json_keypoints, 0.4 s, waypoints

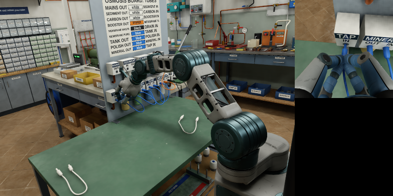R 742 62 159, 69 5 -72, -46 -74 -49, 0, tips 0 -8 158, 11 0 158, 0 11 157, -13 0 157. Base. Camera -109 712 538, 67 -66 -34, -72 -69 -8
{"arm": {"points": [659.1, 56.1, 245.2, 746.8, 69.4, 163.7, 737.4, 54.2, 153.7], "thumb": [0.0, -8.0, 158.1], "index": [10.7, 0.0, 158.2], "middle": [0.0, 11.5, 157.0], "ring": [-12.7, 0.0, 157.4]}, "base": [0.0, 0.0, 0.000]}

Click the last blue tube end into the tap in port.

{"arm": {"points": [662.8, 56.5, 243.2, 750.5, 69.5, 161.7, 741.3, 54.7, 151.9], "thumb": [0.0, 2.2, 152.5], "index": [-4.5, 0.0, 149.8], "middle": [0.0, -0.7, 150.2], "ring": [0.2, 0.0, 150.4]}}
